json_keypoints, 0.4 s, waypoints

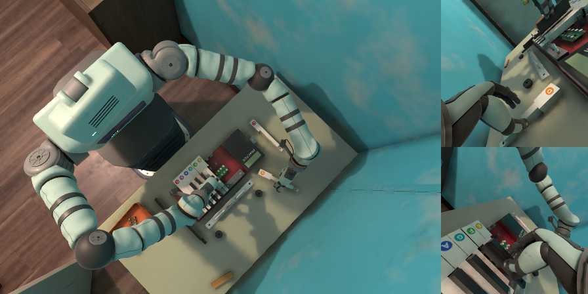R 456 61 94, 0 5 -100, 0 100 5, 6, tips 14 30 104, 20 48 106, 5 48 105. L 635 257 42, 4 -13 -99, -33 93 -14, 29, tips 13 -19 104, 20 -60 105, 6 -61 105. Base. Camera 477 69 1208, -8 10 -99, 71 71 1
{"right": {"points": [456.8, 54.2, 213.8, 456.4, 47.9, 93.3, 456.5, 73.5, 94.7], "thumb": [13.5, 29.8, 104.5], "index": [19.5, 48.1, 105.5], "middle": [5.3, 48.1, 104.8]}, "left": {"points": [629.9, 272.5, 160.8, 626.8, 279.8, 38.5, 643.0, 233.7, 45.3], "thumb": [12.9, -18.7, 104.1], "index": [20.5, -60.5, 105.2], "middle": [5.8, -61.1, 104.8]}, "base": [0.0, 0.0, 0.000]}

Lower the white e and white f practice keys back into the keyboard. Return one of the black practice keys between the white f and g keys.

{"right": {"points": [456.7, 54.0, 212.1, 456.3, 50.4, 91.7, 456.3, 70.4, 92.8], "thumb": [14.6, 45.8, 98.5], "index": [18.1, 39.6, 102.4], "middle": [4.8, 41.0, 101.6]}, "left": {"points": [630.2, 272.6, 159.2, 627.4, 279.1, 37.1, 643.1, 234.7, 43.7], "thumb": [12.9, -20.6, 104.1], "index": [20.0, -58.0, 105.2], "middle": [5.8, -59.0, 104.8]}, "base": [0.1, 0.0, 0.000]}
